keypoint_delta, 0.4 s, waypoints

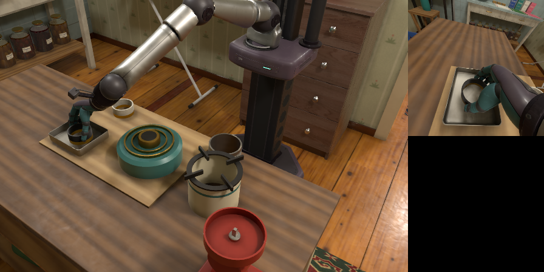R -402 726 926, -31 91 -25, -63 0 78, 71, tips 15 1 125, 21 86 126, 4 87 125, -13 83 122, -28 85 109. Camera 771, 1 63 78, 100 -2 0

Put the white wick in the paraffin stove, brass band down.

R523443531515500481488501523t500487498i501519499m500519500r500523500l500520493
